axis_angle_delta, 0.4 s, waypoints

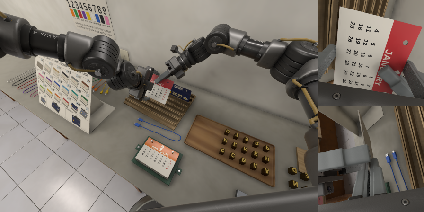R 588 -55 210, -10 80 -59, 56 -44 -70, 1. L 578 -26 194, 56 -44 -70, 55 -43 71, 106. Base. Head -6 50. Camera 127 -9 584, 64 -7 -76, -11 -99 0

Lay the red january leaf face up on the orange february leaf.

right position: -0.1 0.0 0.0; gripper: 2.0
left position: -0.1 0.0 0.0; gripper: 9.8
base: 0.0 0.0 0.0
head: -0.1 0.0
